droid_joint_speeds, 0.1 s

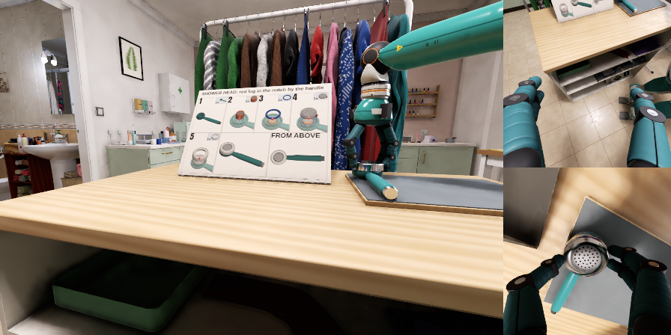R joints -37 94 59 84 -81 89 -69, 338 -646 916, 1 0 -100, -53 -85 0, 63, tips 0 -43 145, 12 39 147, -12 37 147. L joints 75 70 -10 99 -64 90 -127, 505 189 1088, 10 -75 -66, -100 -7 -6, 126, tips 0 75 145, 12 -74 147, -12 -74 147. Torso joints 399. Base. Head -45 9. Camera 163 -65 984, 70 -70 -16, -71 -71 0

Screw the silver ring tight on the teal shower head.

[0.01, -0.01, -0.04, 0.02, 0.01, -0.05, 2.10, 0.64, 0.000, 0.075, -0.029, 0.000, -0.061, -0.019, 0.000, -0.062, -0.020, 0.00, 0.00, 0.00, 0.00, 0.00, 0.00, 0.00, 0.00, 0.000, 0.000, 0.000, 0.000, 0.000, 0.000, 0.000, 0.000, 0.000, 0.000, 0.000, 0.000, 0.00, 0.00, 0.00]
